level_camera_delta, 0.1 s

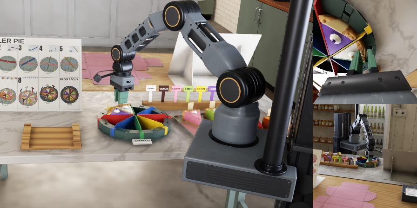R -90 645 1711, 1 100 0, -57 0 82, 16. Base. Camera 721, 3 36 93, 100 -8 0

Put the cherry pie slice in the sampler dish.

R500482500
